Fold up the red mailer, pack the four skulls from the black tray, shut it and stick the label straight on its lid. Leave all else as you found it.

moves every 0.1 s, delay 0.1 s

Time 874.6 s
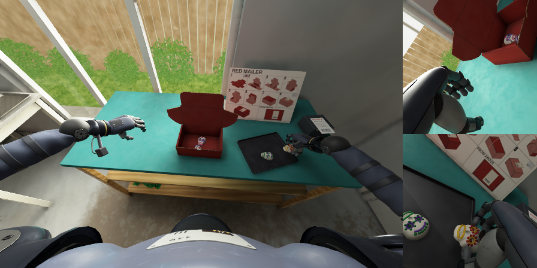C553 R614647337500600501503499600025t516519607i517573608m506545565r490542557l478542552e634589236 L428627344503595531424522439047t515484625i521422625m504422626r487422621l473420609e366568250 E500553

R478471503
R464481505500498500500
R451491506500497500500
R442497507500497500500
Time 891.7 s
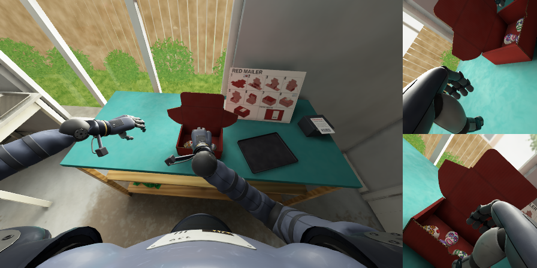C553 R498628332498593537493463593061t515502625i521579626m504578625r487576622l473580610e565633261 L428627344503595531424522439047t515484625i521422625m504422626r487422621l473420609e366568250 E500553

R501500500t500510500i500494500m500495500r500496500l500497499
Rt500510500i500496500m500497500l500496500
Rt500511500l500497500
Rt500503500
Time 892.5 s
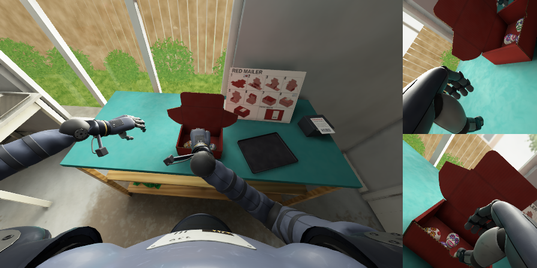C553 R497627332497593537494463593034t515520624i521569625m504569625r487570621l473573609e563633261 L428627344503595531424522439047t515484625i521422625m504422626r487422621l473420609e366568250 E500553

Rt500502500i500501500m500501500 L505496503500498496500
L507493504500498494500
L509490506500498492500
Ri500501500 L511488508500497489500
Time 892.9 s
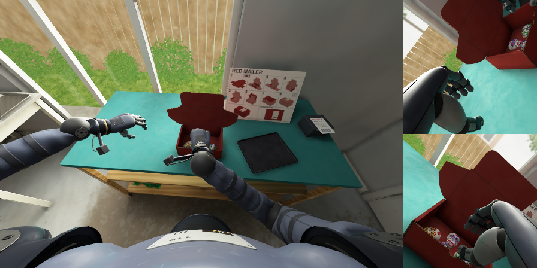C553 R497627332497593537494463593031t515524624i521570625m504570625r487570621l473572609e564633261 L431624345509595531427528437047t515484625i521422625m504422626r487422621l473420609e366569251 E500553

L513485509500497487500
L514482510500496486500
L514479512500495484500e502502507
L514476514500494482500e502502507
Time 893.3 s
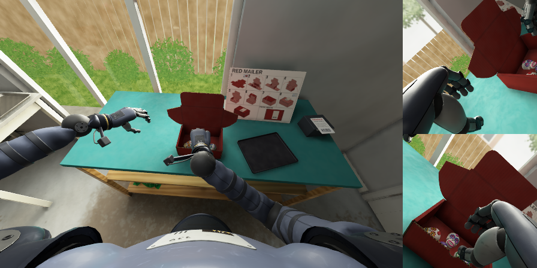C553 R497627332497593537494463593032t515523625i521570625m504570625r487570621l473572609e564633261 L437617350527591532438541433047t515484625i521422625m504422626r487422621l473420609e367571253 E500553

L514473516500493480500e503504508
L513470517500493478500e503505508
L510467519499492476500e503506507
L508465521498491475500e504507509
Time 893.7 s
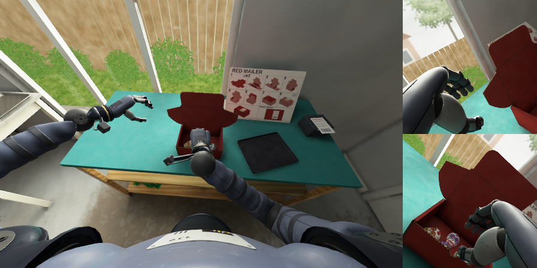C553 R497627332497593537494463593032t515523625i521570625m504570625r487570621l473572609e563632261 L444604357551579535462557428047t515484625i521422625m504422626r487422621l473420609e368572256 E500553

L505463522498491474500e505506511
L501462524497490473500
L498463525496489472500
L494464525495489471500
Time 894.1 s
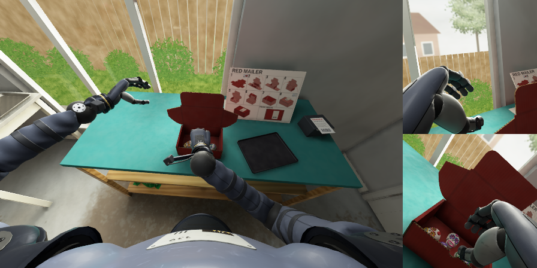C553 R497627332497593537494463593032t515523625i521570625m504570625r487570621l473572609e563633261 L446586368573555541498562422047t515484625i521422625m504422626r487422622l473420609e370575260 E500553

L490465525493488471500
L487468526492488471500e506503513
L486473526491488470500
L484479525489489470500
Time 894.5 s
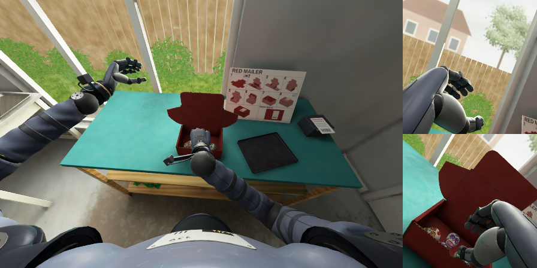C553 R497627332497593537494463593032t515523625i521570625m504570625r487570621l473572609e563633261 L442570380583524551537545419047t515484625i521422625m504422626r487422622l473420609e373577266 E500553

L484482524487490470500e508505514
L485489523485490470500e509506514
L488494521484491470500e509505514
L490498519482493471500e509504514
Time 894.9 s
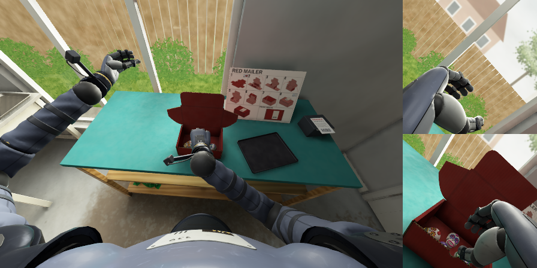C553 R497627332497593537494463593032t515523625i521570625m504570625r487570621l473572609e564633261 L435563391579498562562504421047t515484625i521422625m504422626r487422622l473420609e376579272 E500553

L494504517481495472500e509503514
L498510517479496473500e510501516
L503519516476496476500e511500517
L506528515473496480500e512497519
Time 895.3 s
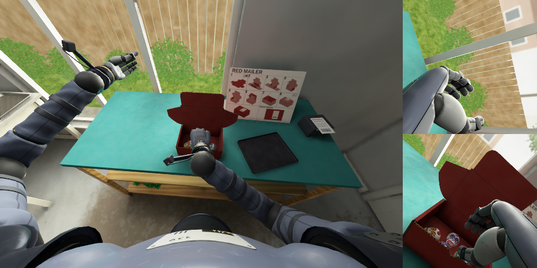C553 R497627332497593537494463593032t515523625i521570625m504570625r487570621l473572609e564633261 L432565399570487570558454433047t515484625i521422625m504422626r487422622l473420609e380580278 E500553

L509540514469497484500
L512547510466499488500
L516549502464501492500e516489524
L519545494464503494500e515484523
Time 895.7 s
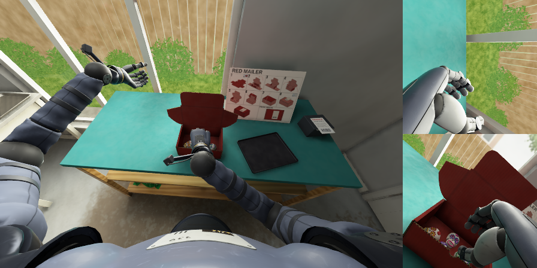C553 R497627332497593537494463593032t515523625i521570625m504570625r487570621l473572609e563633261 L437585404566507575545417468047t515484625i521422625m504422626r487422622l473420609e387579287 E500553

L520536488465505495500e516482522
L522526482467507495500e518484522
L522516478470508495500e517484519
L521508476473509495500e516482518
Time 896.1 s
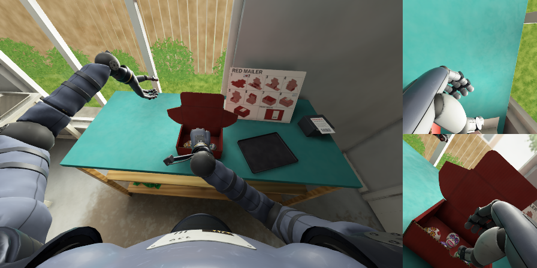C553 R497627332497593537494463593032t515523625i521570625m504570625r487570621l473572609e563633261 L446601397574536557537408511047t515484625i521422625m504422626r487422622l473420609e394572297 E500553

L520499476476509495500e516482517
L518492476478509495500e516484515
L516488478480510494500e516484513
L514484480483510494500e515483512
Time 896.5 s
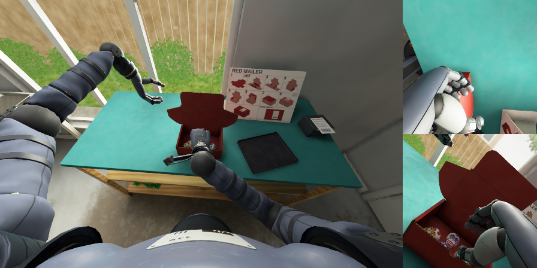C553 R497627332497593537494463593032t515523625i521570625m504570625r487570621l473572609e563633261 L455600386583546531533414539047t515484625i521422625m504422626r487422622l473420609e400565304 E500553

L512482481486509495500e512485509
L510481483488508495500e510487506
L508481486489507495500e511488506
L506482488491506495500e509489506
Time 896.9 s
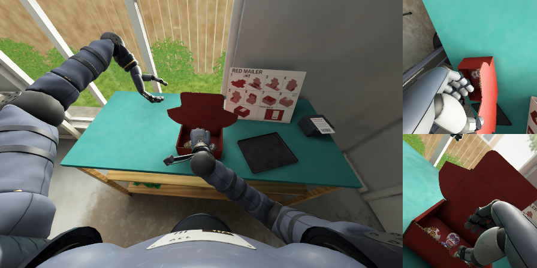C553 R497627332497593537494463593032t515523625i521570625m504570625r487570621l473572609e563633261 L460592377590543510532421553047t515484625i521422625m504422626r487422622l473420609e406558308 E500553

L505484490493505496500e506490504
L503487493495504497500e506493503
L503490494497504498500e505495502
L502493496498503498500e503497501
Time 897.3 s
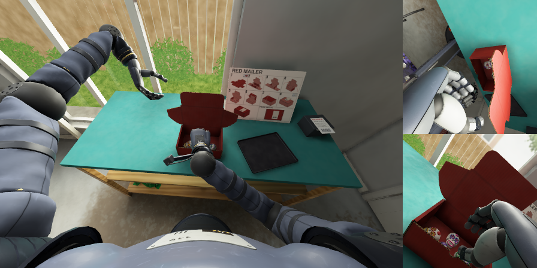C553 R497627332497593537494463593032t515523625i521570625m504570625r487570621l473572609e563633261 L462585372592539499532425558047t515484625i521422625m504422626r487422622l473420609e409554310 E500553

L501496498e502499502
Le500500500
hold
hold
hold
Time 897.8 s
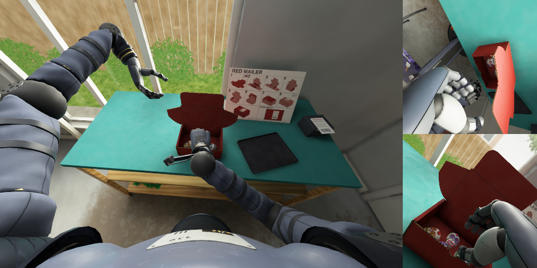C553 R497628332497593537494463593032t515523625i521570625m504570625r487570621l473572609e564633261 L462584372593537497532425558047t515484625i521422625m504422626r487422622l473420609e410553310 E500553

hold
hold
L500500499
L499499497
L499498496
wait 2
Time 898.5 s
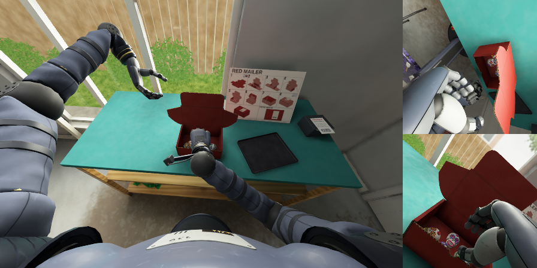C553 R497628332497593537494463593032t515523625i521570625m504570625r487570621l473572609e564633261 L462583370593537497532425558047t515484625i521422625m504422626r487422622l473420609e408553309 E500553

hold
L501514500
L500529500
L500534500
